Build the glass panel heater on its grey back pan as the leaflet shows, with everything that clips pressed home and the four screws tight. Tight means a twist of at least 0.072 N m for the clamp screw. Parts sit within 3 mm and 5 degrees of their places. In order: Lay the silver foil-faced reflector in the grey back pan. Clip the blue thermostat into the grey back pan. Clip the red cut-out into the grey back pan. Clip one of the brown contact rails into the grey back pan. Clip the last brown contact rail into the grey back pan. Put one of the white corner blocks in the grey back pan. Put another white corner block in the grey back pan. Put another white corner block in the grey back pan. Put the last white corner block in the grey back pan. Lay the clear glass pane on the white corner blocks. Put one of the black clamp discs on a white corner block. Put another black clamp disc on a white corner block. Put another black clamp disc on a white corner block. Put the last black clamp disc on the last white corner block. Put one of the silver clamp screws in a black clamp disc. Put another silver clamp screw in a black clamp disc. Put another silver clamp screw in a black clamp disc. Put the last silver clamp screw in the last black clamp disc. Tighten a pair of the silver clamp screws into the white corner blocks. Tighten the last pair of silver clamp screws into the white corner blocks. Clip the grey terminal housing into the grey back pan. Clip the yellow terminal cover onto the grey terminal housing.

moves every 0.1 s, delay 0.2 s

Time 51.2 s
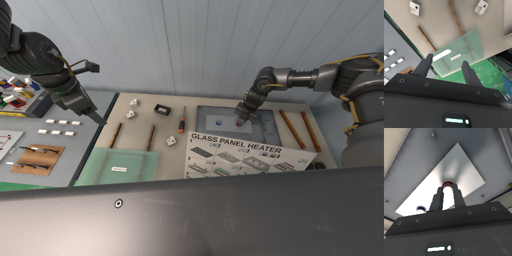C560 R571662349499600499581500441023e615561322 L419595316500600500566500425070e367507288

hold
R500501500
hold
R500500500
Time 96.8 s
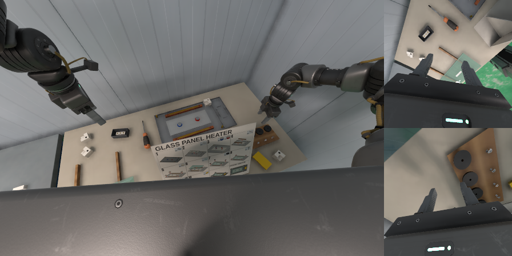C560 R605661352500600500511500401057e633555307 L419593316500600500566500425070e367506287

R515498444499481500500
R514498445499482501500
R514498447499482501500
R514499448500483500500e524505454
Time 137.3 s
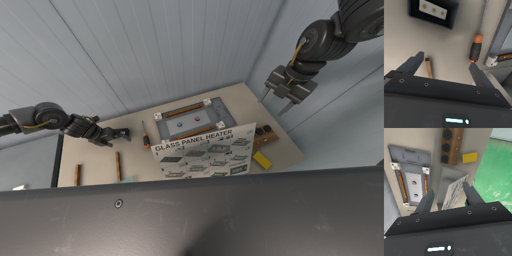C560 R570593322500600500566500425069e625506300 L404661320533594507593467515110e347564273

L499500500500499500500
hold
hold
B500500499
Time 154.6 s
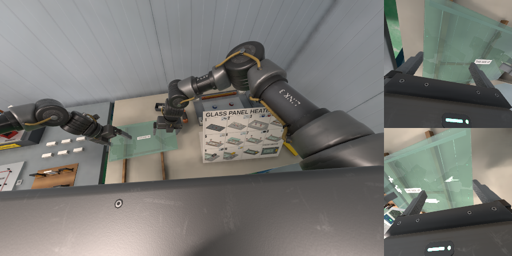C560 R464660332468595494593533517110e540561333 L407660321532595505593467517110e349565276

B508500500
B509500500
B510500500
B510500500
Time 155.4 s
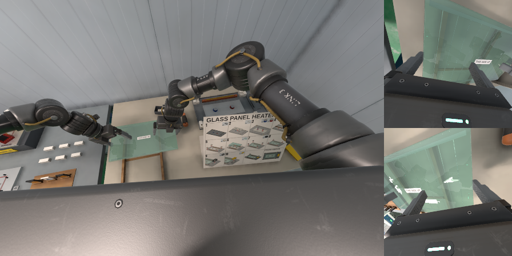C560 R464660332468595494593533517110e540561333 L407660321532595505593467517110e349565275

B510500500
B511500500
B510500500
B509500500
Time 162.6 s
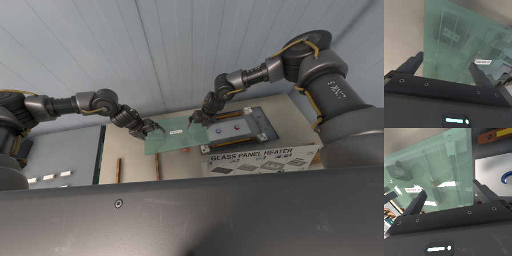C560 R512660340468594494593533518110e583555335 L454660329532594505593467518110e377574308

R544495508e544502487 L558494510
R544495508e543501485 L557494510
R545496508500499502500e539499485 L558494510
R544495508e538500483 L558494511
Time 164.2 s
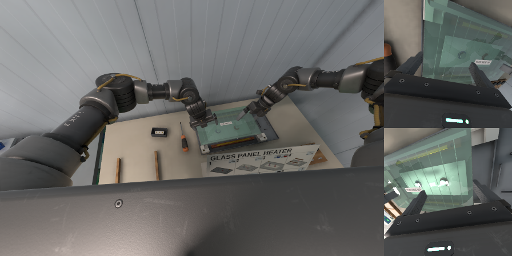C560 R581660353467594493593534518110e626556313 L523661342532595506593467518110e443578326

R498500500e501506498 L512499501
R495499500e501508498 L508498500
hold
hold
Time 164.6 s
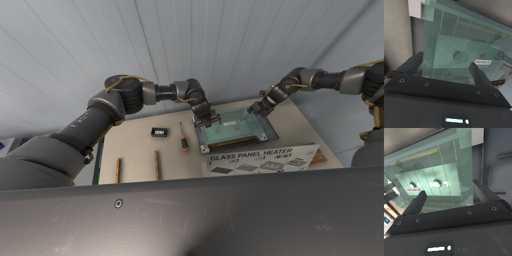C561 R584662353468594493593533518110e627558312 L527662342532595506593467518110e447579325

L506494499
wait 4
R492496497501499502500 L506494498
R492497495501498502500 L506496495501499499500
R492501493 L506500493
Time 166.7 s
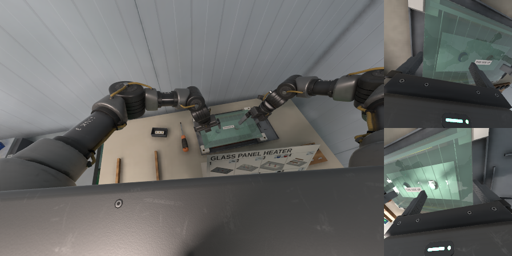C561 R584669352467594494592533519110e627562311 L527669340531595507593468519110e448583323

R492500499 L506498499
R492500499 L506499499
R492500499501499502500 L506499499501500498500
R492500499 L506499500
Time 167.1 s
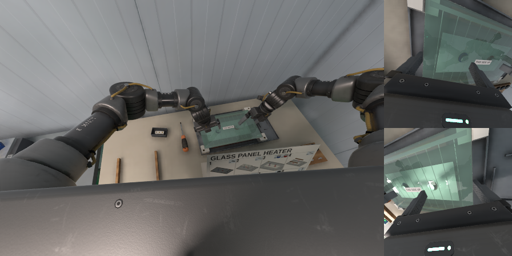C560 R584670352467594494592533519110e627563312 L527670340531595507593468519110e448584323

R493501499501499502500 L505500500
R495501499 L503500499
R497501500 L501500499
R500500500 L498500498
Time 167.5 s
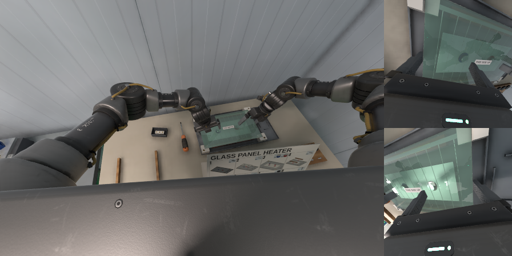C560 R584670352468595495593532520110e627564312 L527670340531595508593468519110e448584324

R503499501 L495500498
R505499501 L494500498
R505499501 L495499499
R503497500 L497494499
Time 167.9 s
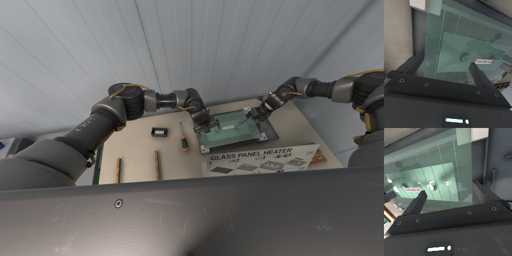C560 R585670352466594495592534520109e627564312 L526670340533594508592466519110e446585324

R501493500 L498488500
R501486499 L498475500
R502479499500501500460 L494465499500500501460
R507474497499503499460 L482459495500500502500
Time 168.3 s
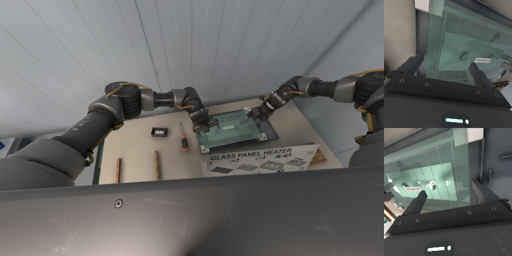C560 R586668352466594495592534520109e628562311 L525666339533594508592466519110e444582325

R513474494498505498460 L469459492499500503500
R525480489497508496460 L456462489499500504500
R535487485497512495473 L449465488498500504500e460471506
R546495481496515494500e523491475 L446468486498500505500e458470503
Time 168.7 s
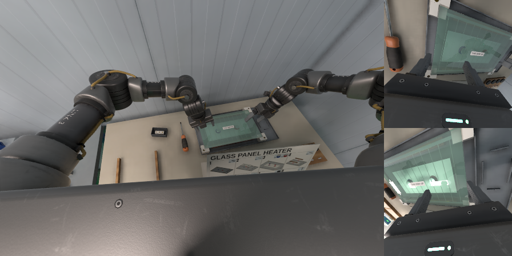C560 R591659350468595495593533514072e633557307 L515651337530595508593469519070e435573328

R553500478496517493500e522493473 L446468486498500505500e460459502
R557502477496519493500e521495472 L446468486498500506500e460457500
R557503476496520493500e522501469 L446468487498500506500e462454495
R557503476497520492500e521505468 L445469486498500506500e461455492
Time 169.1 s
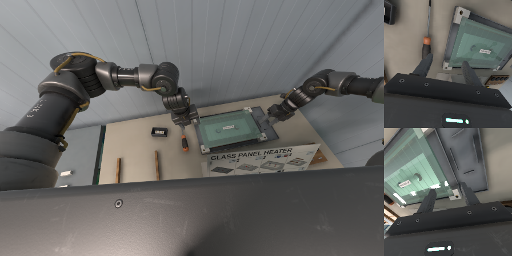C560 R610658342475597496597525492060e642554296 L495638333524597507595475519070e419558329

R556503477497519492500 L446468486498500505500e460458488
R558503476497520492500 L445468486498500505500e459457484
R557502477498520493500 L445468486498500505500e460456480
R557502477499520493500 L446468487498500505500e461459477
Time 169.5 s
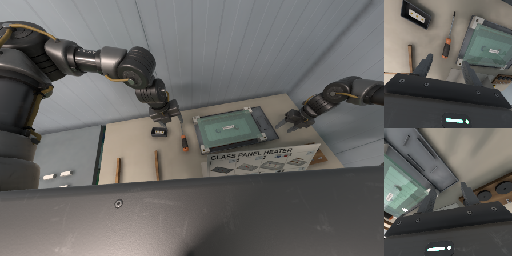C560 R632658333484599497593515466060e649555284 L474625328518598505596482520070e403542325

R557503476499520493500 L445468486497500506500e460465474
R555503477499519493500 L446468486497500506500e461460469
R552503479499518493500 L446468486498500505500e462460464
R546506481500516494500 L445468486498500505500e462466461
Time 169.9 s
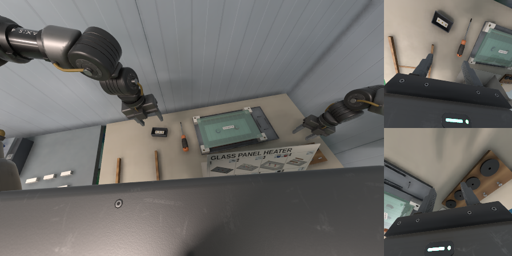C560 R653660324492600499581506442060e653555275 L454614323511599503597489520070e388528316

R539508484500513495500 L446468486498500505500e465467458
R528512488501510496500 L449469487498500505500e470469458
R519516493501507497500 L454472489498500505500e477469459
R512518495500504498500 L461477491498500504500e481478464
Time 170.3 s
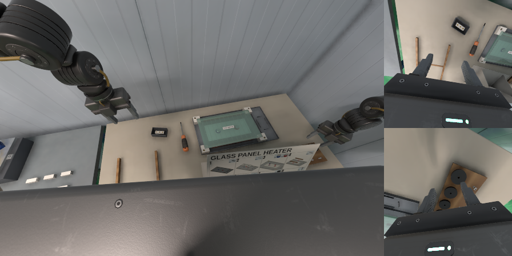C560 R669663318498600500570501428060e654556271 L433602318505600502598495521070e374515301

R507516498500502499500 L469482493499500503500e485485471
R503512499 L479487495499500502500e490491481
R501507500 L486492497499500502500e496492489
R500503500 L493496499e499495495
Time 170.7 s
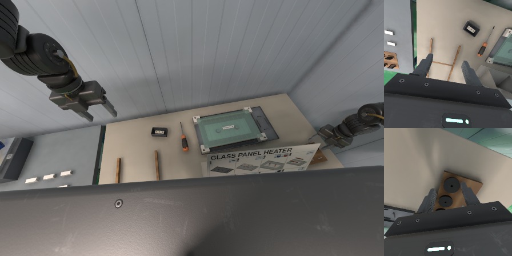C560 R672669316500600500566500425060e653559273 L421594315501600500598499521070e367508289

Le501497498
hold
hold
hold
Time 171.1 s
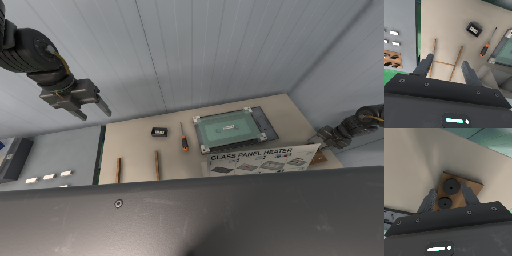C560 R672670316500600500567500425060e653559273 L419593315500600500598500521070e367506287

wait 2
R500501497
R501502494
R502505494
R501507496
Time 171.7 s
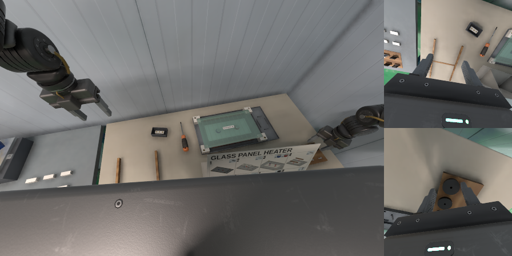C560 R672670315500600500567500425060e653559272 L419593315500600500598500521070e367506287

R500508499
R500507500499501499500
R500505500
R500502500500500500500
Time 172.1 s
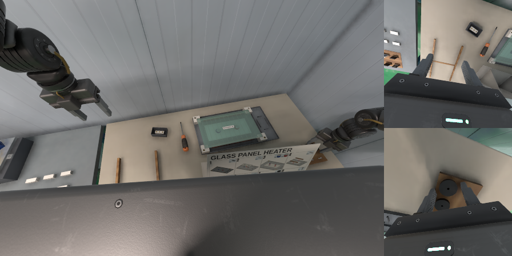C560 R672673314500600500566500425060e653560273 L419593315500600500598500521070e367506287

hold
R500499499500500500460
R500499500500500500460
R500500500500500500460
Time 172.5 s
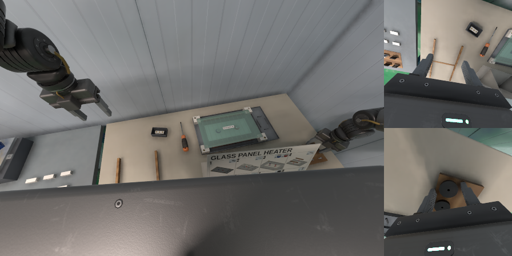C560 R672674314500600500566500425060e653561273 L419593315500600500598500521070e367506287

hold
R500500500500500500460
R500500500500500500490
R500500500500500500490
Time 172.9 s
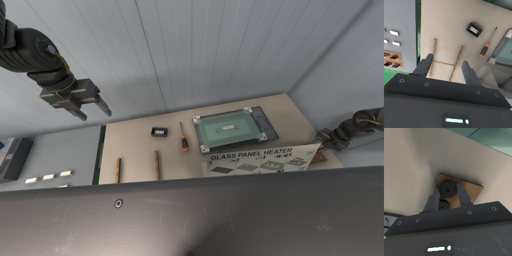C560 R673674314500600500566500425041e653561273 L419593315500600500598500521070e367506287

R500500500500500500490
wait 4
R500497500
R499494500
R499486500
R497480502
R493475505 L499500499
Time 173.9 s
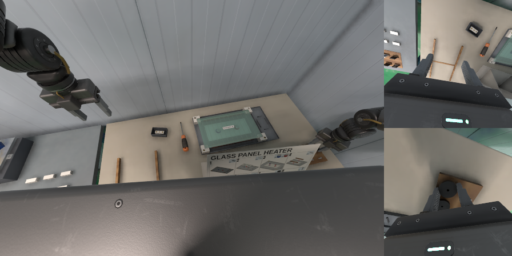C560 R672672314500600500566500425041e653560272 L419593315500600500598500521070e367506287

R487475510
R478480519
R469487526
R461494534
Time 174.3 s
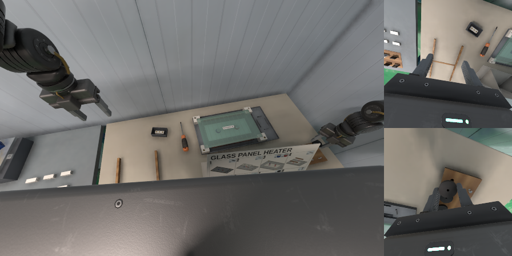C560 R668663318500600500566500425041e654556270 L419593315500600500598500521070e367506287

R456498538
R454500539
R452500540
R452500539
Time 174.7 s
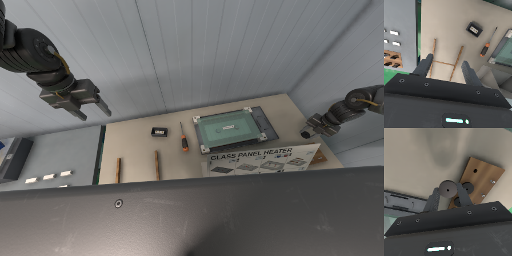C560 R653661332500600500566500425041e650557281 L419593315500600500598500521070e367506287

R453500539
R453500540
R453500540500501500500
R452500540
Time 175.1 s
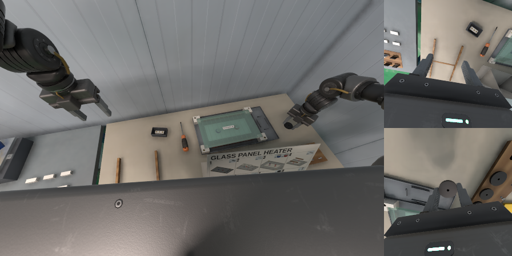C560 R635661347500600500566500425041e642558296 L419593315500600500598500521070e367506287

R452499540e463502540
R452499540
R454499539
R455500537
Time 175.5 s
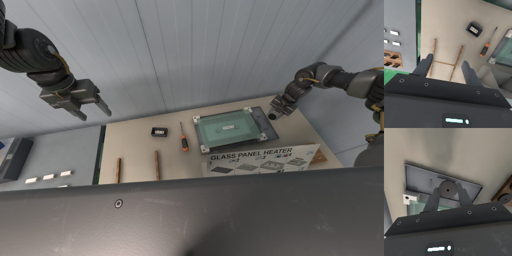C560 R617661362500600499566499425041e628560312 L419593315500600500598500521070e367507287

R459500535
R464502531
R470504525
R479507517
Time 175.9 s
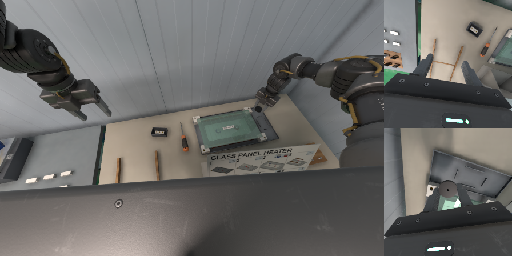C560 R601661376500600499566499425041e611563324 L419593315500600500598500521070e367507287

R487509511
R494508506
R498506503
hold
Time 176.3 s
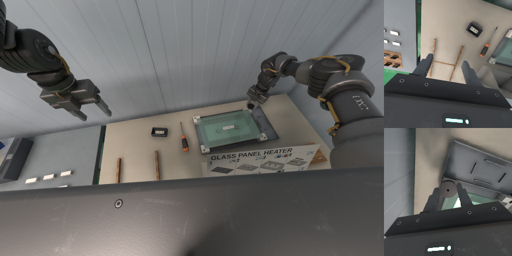C560 R595664382500600499566499425041e602566328 L419593315500600500598500521070e367507287

hold
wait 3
R499503500
R499505500
R499507499
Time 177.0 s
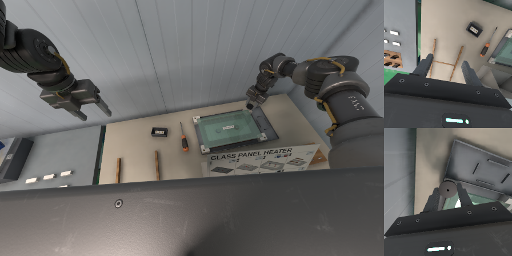C560 R595665382500600500566499425041e601567328 L419593315500600500598500521070e367507287

R501506500
R501505500
R500504500
hold
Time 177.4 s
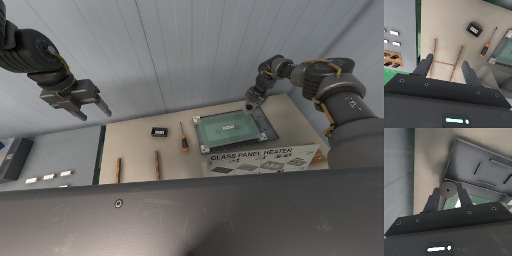C560 R595668382500600500566499425041e600569328 L419593315500600500598500521070e367507287

hold
hold
R500501500
R500502500500500501513
hold
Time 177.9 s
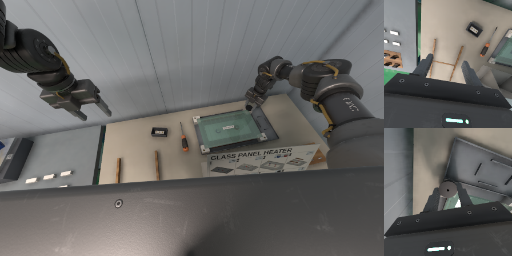C560 R595669382500600500566499425041e600569328 L419593315500600500598500521070e367507287

hold
hold
hold
R500497500
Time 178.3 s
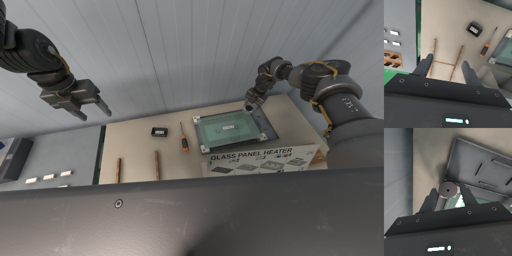C560 R595669382500600500566500425054e600570328 L419593315500600500598500521070e367507287

R500494500
R500489499
R501485497
R504484492
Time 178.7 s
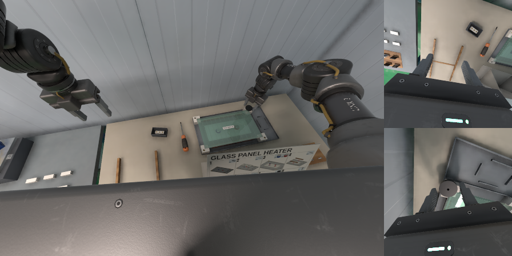C560 R595667382500600500566500425054e601568328 L419593315500600500598500521070e367507287

R507487485500500500506
R513492474
R517496465
R522498455e548490471
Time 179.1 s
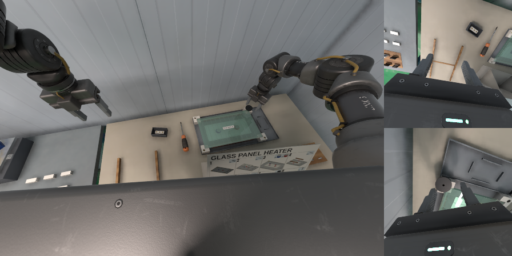C560 R597662377500600500566500425060e610564324 L419593315500600500598500521070e367507287

R524500449
R526499445
R527499443500500500500
R527499443
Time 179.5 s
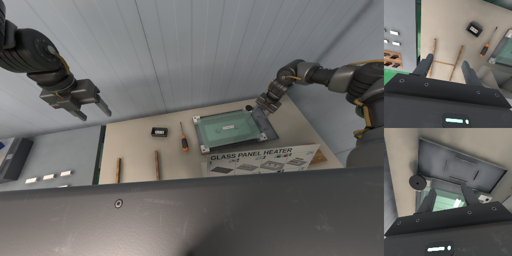C560 R605662358500600500566500425060e628561311 L419593315500600500598500521070e367507287

R527499443
R527499443
R527499444
R526500445
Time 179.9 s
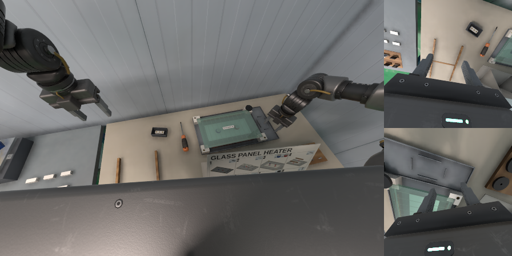C560 R615661336500600500566500425060e643559293 L419593315500600500598500521070e367507287

R525500447
R522502452
R519505459
R515511469
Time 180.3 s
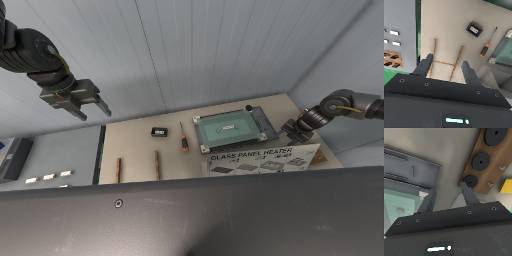C560 R625661316500600500566500425060e653558274 L419593315500600500598500521070e367507287

R511515478
R507517487
R504516492
R502512497
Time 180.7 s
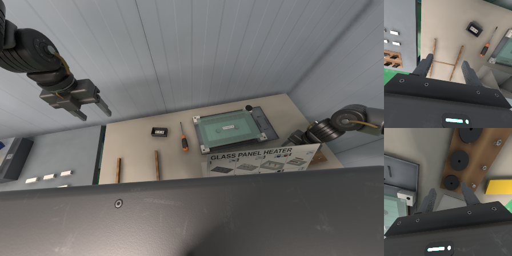C560 R629666306500600500566500425060e655558266 L419593315500600500598500521070e367507287

R501508499e499499505
R500503500
hold
hold
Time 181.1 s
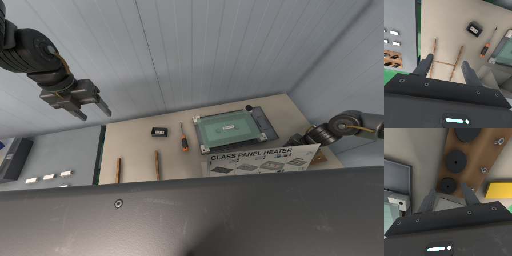C560 R630670306500600500566500425060e655559268 L419593315500600500598500521070e367507287

hold
R500500500
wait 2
R500502500
R500505500
R500507500
R500508500
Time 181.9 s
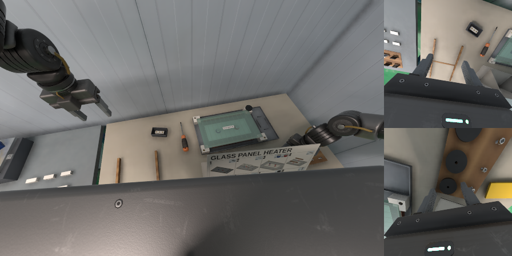C560 R630671305500600500566500425060e655559268 L419593315500600500598500521070e367507287

R501507500
R501505500
hold
hold
